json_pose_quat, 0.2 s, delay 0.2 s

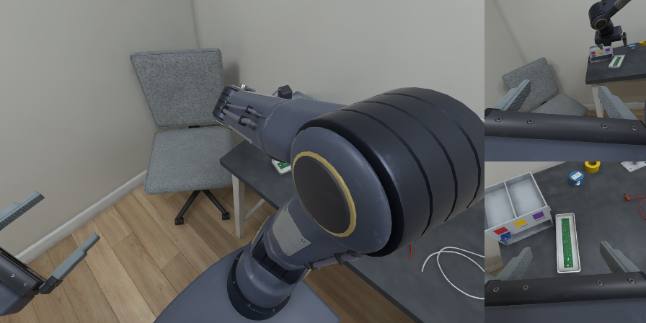R 241 -418 929, -21 -68 -71, -95 30 0, 110. L 336 81 1008, 33 -94 -8, -88 -28 -37, 110. Camera 26 -51 1352, 45 -41 -79, -68 -74 0
{"right": {"position": [0.241, -0.418, 0.929], "rotation": [0.310, 0.548, -0.743, 0.226], "gripper": 0.110}, "left": {"position": [0.336, 0.081, 1.008], "rotation": [0.280, 0.509, -0.529, 0.619], "gripper": 0.110}}

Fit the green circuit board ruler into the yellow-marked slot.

{"right": {"position": [0.241, -0.418, 0.895]}, "left": {"position": [0.336, 0.081, 0.974], "rotation": [0.280, 0.508, -0.529, 0.619]}}
